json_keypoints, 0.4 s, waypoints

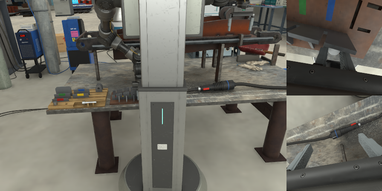R 356 -462 463, 0 0 -100, 0 100 0, 110. L 299 143 30, 0 0 -100, 12 -99 0, 26. Base. Camera -1046 3 678, 90 8 -42, 8 -100 -4
{"right": {"points": [355.6, -461.8, 583.2, 355.5, -526.7, 463.2, 355.5, -396.7, 463.3]}, "left": {"points": [299.5, 142.4, 150.0, 302.1, 119.6, 30.0, 296.3, 165.5, 30.1]}, "base": [0.0, 0.0, 0.000]}

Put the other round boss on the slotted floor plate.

{"right": {"points": [355.7, -461.6, 583.3, 355.6, -526.5, 463.2, 355.6, -396.5, 463.3]}, "left": {"points": [299.7, 142.2, 156.8, 303.1, 113.5, 36.8, 295.8, 171.3, 36.9]}}
